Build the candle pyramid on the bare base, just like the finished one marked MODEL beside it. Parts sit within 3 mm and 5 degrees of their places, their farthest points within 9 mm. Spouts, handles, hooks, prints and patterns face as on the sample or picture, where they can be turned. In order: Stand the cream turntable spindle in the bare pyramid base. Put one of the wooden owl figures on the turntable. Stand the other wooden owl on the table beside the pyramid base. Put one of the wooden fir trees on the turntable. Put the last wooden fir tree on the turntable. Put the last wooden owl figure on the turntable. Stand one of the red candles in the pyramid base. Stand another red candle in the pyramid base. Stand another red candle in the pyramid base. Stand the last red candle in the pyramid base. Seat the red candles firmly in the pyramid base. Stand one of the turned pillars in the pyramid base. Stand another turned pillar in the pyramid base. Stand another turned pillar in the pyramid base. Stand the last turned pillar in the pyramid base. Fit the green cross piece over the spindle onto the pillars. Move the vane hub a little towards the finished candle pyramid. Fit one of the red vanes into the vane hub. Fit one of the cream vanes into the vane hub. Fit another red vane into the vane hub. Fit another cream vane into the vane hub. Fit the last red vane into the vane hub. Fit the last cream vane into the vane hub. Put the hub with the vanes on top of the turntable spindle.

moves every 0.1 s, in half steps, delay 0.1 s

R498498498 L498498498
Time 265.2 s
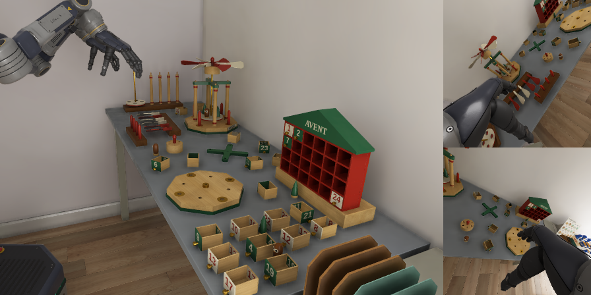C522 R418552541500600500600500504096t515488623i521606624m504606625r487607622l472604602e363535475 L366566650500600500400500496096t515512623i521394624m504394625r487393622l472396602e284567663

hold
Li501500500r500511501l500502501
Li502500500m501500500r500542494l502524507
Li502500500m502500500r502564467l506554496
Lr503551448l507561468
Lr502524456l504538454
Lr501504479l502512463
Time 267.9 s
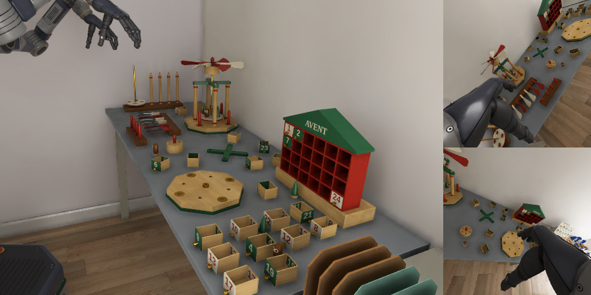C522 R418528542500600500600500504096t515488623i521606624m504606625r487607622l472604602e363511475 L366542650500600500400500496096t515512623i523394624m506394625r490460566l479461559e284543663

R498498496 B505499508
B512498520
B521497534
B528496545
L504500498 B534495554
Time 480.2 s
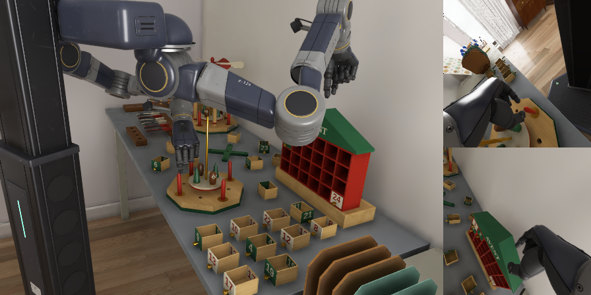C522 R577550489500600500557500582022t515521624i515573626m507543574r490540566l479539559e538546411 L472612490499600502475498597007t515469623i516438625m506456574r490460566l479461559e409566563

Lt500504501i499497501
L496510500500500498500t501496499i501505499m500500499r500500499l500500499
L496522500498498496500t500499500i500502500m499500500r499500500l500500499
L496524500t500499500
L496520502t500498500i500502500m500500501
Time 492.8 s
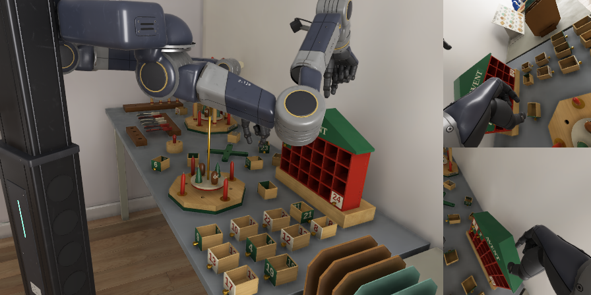C522 R577550489500600500557500582022t515521624i515573626m507543574r490540566l479539559e538546411 L529595501506599510419499559013t515473625i515434625m506456574r490460566l479461559e438543551

L503524464494466502500
L503526466492464503500e520498475
L503526464492464501500
L499524466492464499500
L491526465492466501500
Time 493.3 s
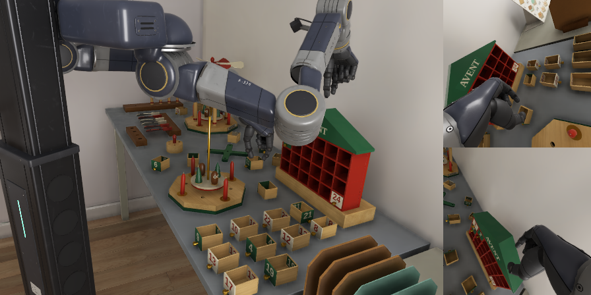C522 R577550489500600500557500582022t515521624i515573626m507543574r490540566l479539559e538546411 L531602491501600505404499529013t515473625i515434625m506456574r490460566l479461559e443543545

L464528471494470502500
L433530479496476500500e487514515
L414524491496488498500e471510536
L409516503e463510543
L425510506500502500500e467508536
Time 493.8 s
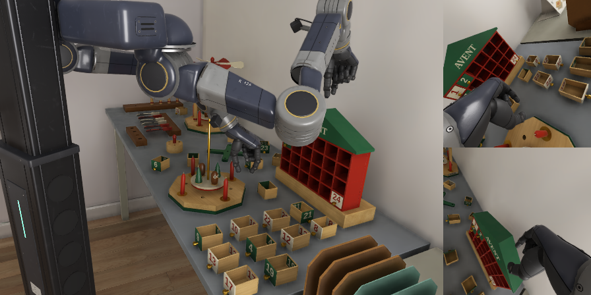C522 R577550489500600500557500582022t515521624i515573626m507543574r490540566l479539559e538546411 L519610484501600500400501507013t515473625i515434625m506456574r490460566l479461559e441546547

L450506504500504500500
L474502502
hold
hold
hold
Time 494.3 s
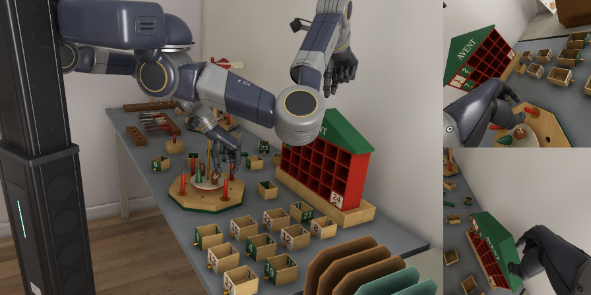C522 R577550489500600500557500582022t515521624i515573626m507543574r490540566l479539559e538546411 L507611485501600500400501508013t515473625i515434625m506456574r490460566l479461559e436548552

L498512498t500498500i500502500
L498526498500502502500t501495499i501503499m500500499
L496528498t500498500i500502500m499500500
L496522500t500496499i500502499m500500499
L496514500t500498501i500500501m500500501
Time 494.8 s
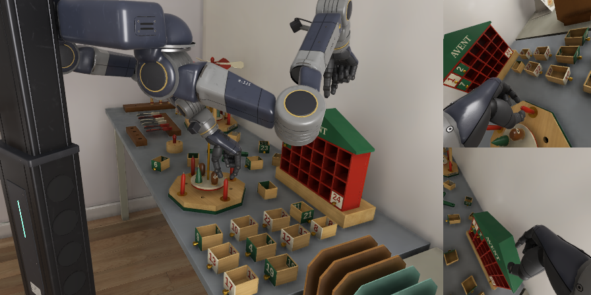C522 R577550489500600500557500582022t515521624i515573626m507543574r490540566l479539559e538546411 L507616485500600499400500509008t515470624i516436625m506456574r490460566l479461559e436550552

L498506502t500496500i500503500
Li500502501
Lt500495500i500504500
Lt500496500i500504500
Lt500496500i501505500
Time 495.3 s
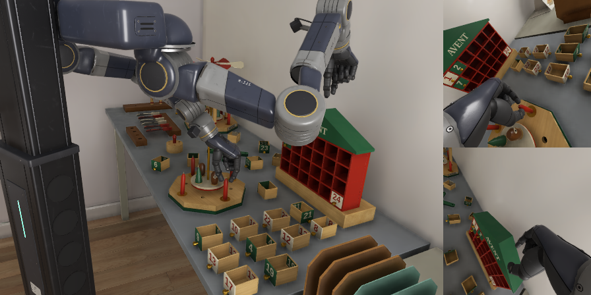C522 R577550489500600500557500582022t515521624i515573626m507543574r490540566l479539559e538546411 L507618485500600499400500509003t515465624i516438626m506456575r490460566l479461559e435552552

Lt499500500i501505500m500500499
Lt500501500i501505500
Lt500495499i500503499
Lt501491497i501507497m500500498r500500498l500500498
L496502498t501485495i501512495m500500497r500500497l501500497
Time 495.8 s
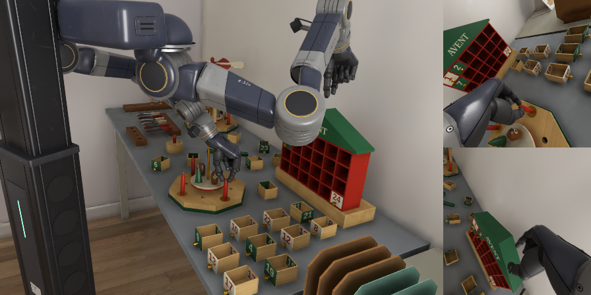C522 R577550489500600500557500582022t515521624i515573626m507543574r490540566l479539559e538546411 L507618485500600499400500509000t515464625i516443626m506456574r490460566l479461559e435552552

L496508500t502478491i503520491m500500497
L494516502t503473488i505525487m500500497r500500497l501499497e500504498
L494524502i505525487m500500497r500500497e500506498
L492530501m500500497l500500498
L492530503t504473488m500500497r500500497l500500498
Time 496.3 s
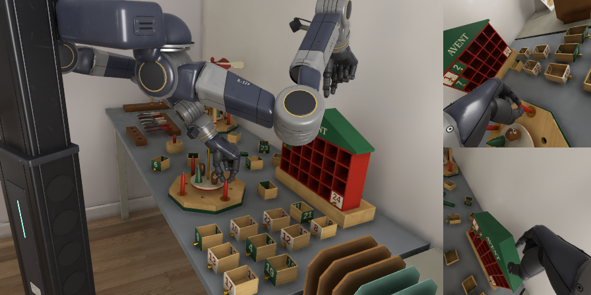C522 R577549489500600500557500582022t515521624i515573626m507543574r490540566l479539559e538546411 L507618485501600499400501509000t515461624i516444625m506456570r490460562l479460555e435552552

Lm500500497l500500498
hold
Lm500500497r500499498l500499498
Lt504471486i505528486m500500497
L492530505t505469485i506530485
L492534505t505469484i506530484m500499498r499499499l500499499
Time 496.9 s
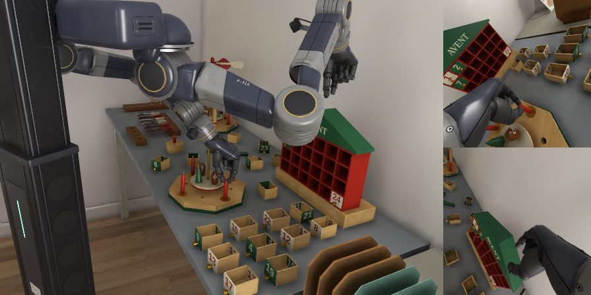C522 R577550489500600500557500582022t515521624i515573626m507543574r490540566l479539559e538546411 L507619485501600499400501509000t514461624i517443625m507456564r491459557l479459552e435552552

L492534505
hold
Lr500499499
hold
L492532505
L494522504
L496514502
L496506500
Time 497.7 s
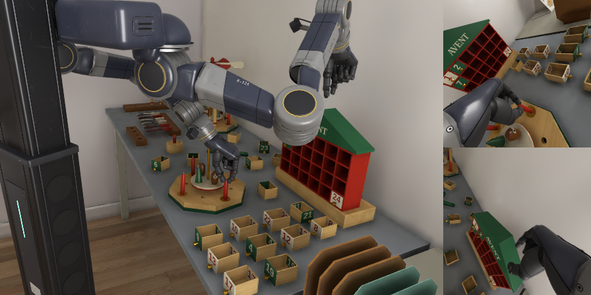C522 R577550489500600500557500582022t515521624i515573626m507543574r490540566l479539559e538546412 L507619485501600499400501509000t514461623i516443625m507455563r490458556l478458551e435552552

L496502498t503476490i504524489r500499500
L496502498t501492497i501508497
Lt500501500i499499500r500501500
L496502500t500502500i499498500r500501500
Lt500503500i500497500
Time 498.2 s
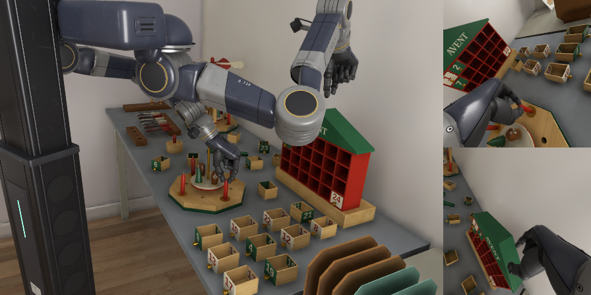C522 R577550489500600500557500582022t515521624i515573626m507543574r490540566l479539559e538546411 L507618485500600499400500509000t514462624i516442625m507455563r490457556l478458551e436552551

Lt500503500i500497500
hold
hold
L498496500t500505500i499496500m500500502r500501502l500501502
L498484500t501507500i499496500m500501507r500501506l501502505
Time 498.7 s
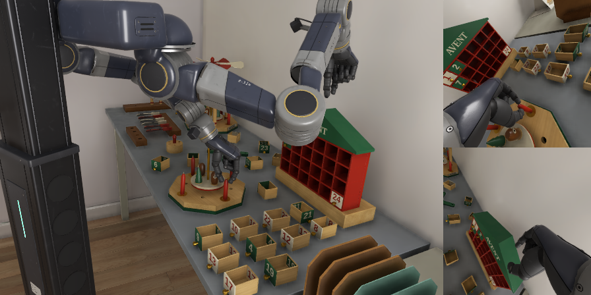C522 R577550489500600500557500582022t515521624i515573626m507543574r490540566l479539559e538546411 L507619485500600499400500509004t514466624i516439625m507455563r490458556l478458551e436552551

L498472500i499496500m500501505l500501504
L496470500m500503505l500501502e506478500
L496476500502500500500t500501501i500499500m500501504r500500502l500500502
Lt500501501m500501504r500500502
L498496498r500500502
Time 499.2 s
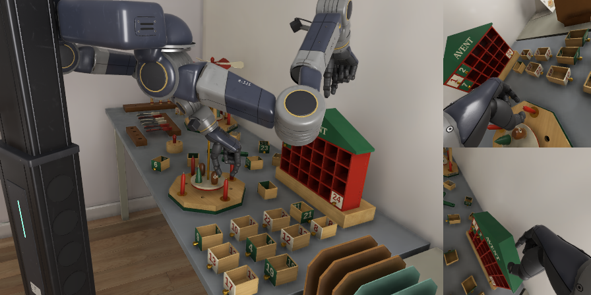C522 R577550489500600500557500582022t515521624i515573626m507543574r490540566l479539559e538546411 L507613485500600500400500509012t515473624i515434625m507458571r490459563l478460556e436548552

Lm500500502r500500502l500500502
Lr500500502
L496496500t500503500i500497500m500499502l500500502
L494474502
L492448501
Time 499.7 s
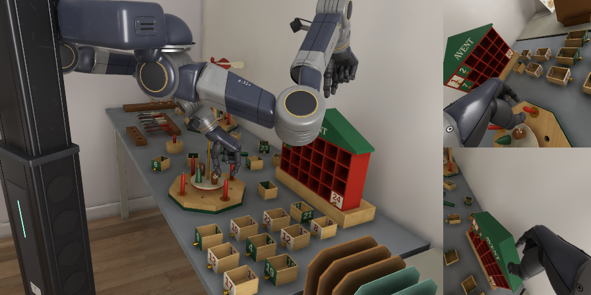C522 R577550489500600500557500582022t515521624i515573626m507543574r490540566l479539559e538546411 L507612485499600500400499509015t515474625i515432625m507457573r490459565l478460559e436548552

L488422501500498500500l501501501e499458510
L486406501e499446510
L486398501500498500500e497442510
L484398503500498502500e495446510
L476402504498496502500e489448509
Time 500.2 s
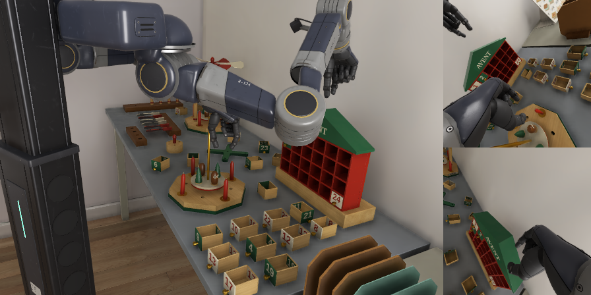C522 R577550489500600500557500582022t515521624i515573626m507543574r490540566l479539559e538546411 L504588486500600500400500507017t515476625i515430625m507457574r490459566l479461560e436536555

L463408507498494502500
L437434513500492504500
L416464518500488504500
L410504519498486506500e459492531
L414538517498486506500
